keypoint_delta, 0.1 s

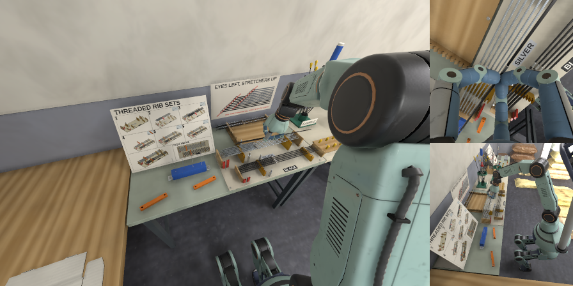R 254 471 506, -7 97 21, 31 23 -92, 2, tips 0 -11 132, 6 4 133, -7 4 132. Base. Head -18 45. Camera 586, 0 71 71, 100 0 0

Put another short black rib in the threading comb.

R518503455501501494499499502t500502499i496497497m504497497 B500500500 E500500
